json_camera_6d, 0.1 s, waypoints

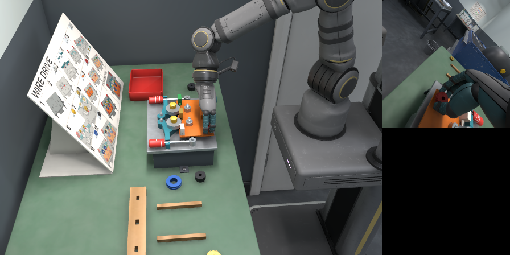R 45 -5 1010, -1 75 66, -3 66 -75, 18, tips 15 23 104, 20 54 105, 5 53 104. Base. Camera 1583, 0 -76 -66
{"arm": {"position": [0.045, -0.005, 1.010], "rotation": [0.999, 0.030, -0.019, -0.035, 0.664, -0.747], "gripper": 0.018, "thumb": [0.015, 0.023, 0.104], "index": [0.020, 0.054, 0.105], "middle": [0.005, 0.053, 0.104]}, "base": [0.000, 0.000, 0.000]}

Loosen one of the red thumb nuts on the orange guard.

{"arm": {"position": [0.045, -0.004, 1.010], "rotation": [0.766, -0.420, 0.487, 0.643, 0.505, -0.576], "gripper": 0.003, "thumb": [0.016, 0.044, 0.097], "index": [0.018, 0.044, 0.102], "middle": [0.005, 0.045, 0.101]}, "base": [-0.001, 0.000, -0.001]}
